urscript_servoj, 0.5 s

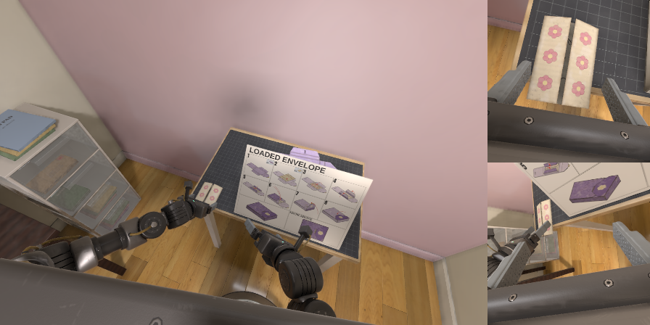R joints -13 9 -50 122 31 -54 -147, 361 -15 178, 66 40 -64, -8 -81 -58, 110. L joints 12 35 -53 91 1 -40 -130, 500 236 35, 64 -14 -76, -22 -98 0, 94. Torso joints 944. Base. Camera 122 11 832, 60 9 -80, 15 -99 0
servoj([-0.2250, 0.1648, -0.8797, 2.1337, 0.5390, -0.9355, -2.5626]) # right
rq_move(0) # right
servoj([0.2021, 0.6060, -0.9332, 1.5876, 0.0193, -0.7008, -2.2718]) # left
rq_move(36) # left
set_torso([0.944])
set_base([0.000, 0.000, 0.0000])

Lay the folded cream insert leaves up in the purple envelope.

servoj([-0.2231, 0.1676, -0.8790, 2.1303, 0.5326, -0.9344, -2.5535]) # right
servoj([0.1634, 0.6230, -0.9487, 1.5987, 0.1062, -0.6624, -2.3040]) # left
rq_move(13) # left
